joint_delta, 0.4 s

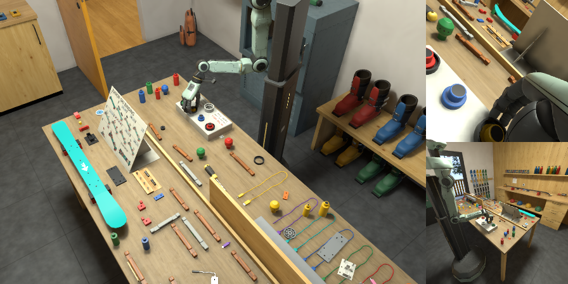R joints -46 -11 109 24 -70 -42, 284 343 906, 0 0 -100, 9 100 0, 52, tips 20 17 149, 31 88 150, 8 88 150, -13 51 67. Torso joints 812. Base. Camera -771 1651 2298, 40 -58 -71, -82 -57 0

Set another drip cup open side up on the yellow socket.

R499499490501512495485t501509499i499495499m500496499r500500500 B500500500
